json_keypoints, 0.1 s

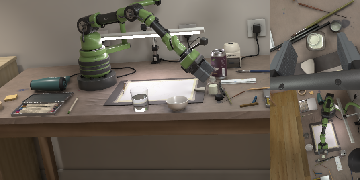R 490 232 87, 58 41 -70, 57 -82 0, 69. Camera 1765 -856 648, -81 48 -34, 54 83 -12
{"arm": {"points": [420.1, 182.8, 170.8, 464.8, 268.5, 86.9, 515.8, 195.4, 86.7]}}

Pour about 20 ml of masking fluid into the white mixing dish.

{"arm": {"points": [429.1, 193.8, 137.3, 477.3, 276.5, 53.7, 523.5, 206.7, 53.1]}}
